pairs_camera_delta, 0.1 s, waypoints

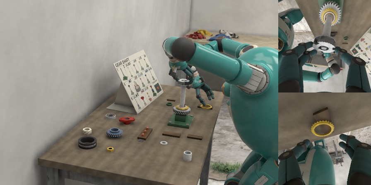R 387 43 2149, 49 87 2, 56 -33 76, 79, tips 0 -49 145, 12 47 146, -12 47 146. L 224 -66 1898, 34 64 69, -87 -7 50, 50, tips 0 34 145, 12 -37 147, -12 -28 146. Camera 766, 3 -95 -32

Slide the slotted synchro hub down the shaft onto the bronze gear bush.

R: position x=+0 y=+0 z=+0 rotation rx=+0.1 ry=+0.1 rz=+0.2 grip=+1 thumb thumb_x=+0 thumb_y=+0 thumb_z=+0 index index_x=+0 index_y=+0 index_z=+0 middle middle_x=+0 middle_y=+0 middle_z=+0 | L: position x=-1 y=+36 z=+12 rotation rx=+0.6 ry=-0.3 rz=-0.2 grip=-15 thumb thumb_x=+0 thumb_y=-8 thumb_z=-1 index index_x=+0 index_y=+10 index_z=-2 middle middle_x=+0 middle_y=+1 middle_z=+0
